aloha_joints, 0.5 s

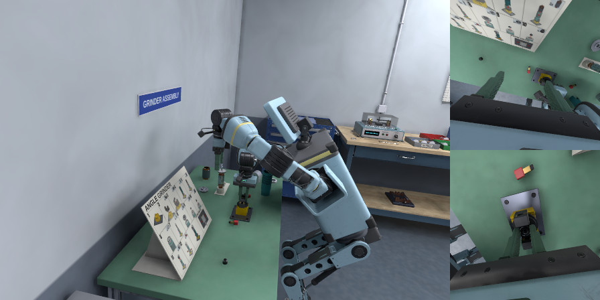R joints 125 -13 -81 80 -91 99 4, 414 155 91, 0 0 -100, 100 -2 0, 21. L joints 167 44 -106 82 -62 109 41, 522 311 315, -1 0 -100, 6 -100 -1, 84. Torso joints 290. Base. Camera 293 1482 755, 17 -94 -30, -98 -19 7
[2.915, 0.772, -1.858, 1.424, -1.084, 1.898, 0.711, 0.76, 2.181, -0.222, -1.414, 1.403, -1.586, 1.724, 0.077, 0.19, 0.290, 0.000, 0.000, 0.000]

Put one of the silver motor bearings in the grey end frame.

[2.915, 0.772, -1.858, 1.424, -1.084, 1.898, 0.711, 0.76, 2.157, -0.219, -1.436, 1.408, -1.606, 1.702, 0.074, 0.11, 0.290, 0.000, 0.000, 0.000]
